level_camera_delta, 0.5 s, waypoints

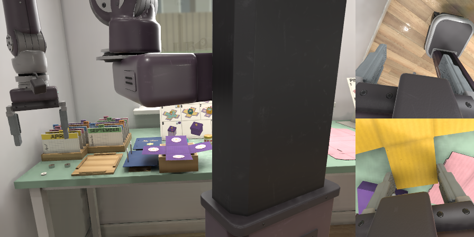R 469 343 957, 0 100 0, 86 0 51, 73. L -345 168 562, 0 100 0, 90 0 44, 94. Base. Camera 375, -1 23 97, 100 3 0

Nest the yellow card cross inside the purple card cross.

R455411486500490500496 L500500500 B500500500
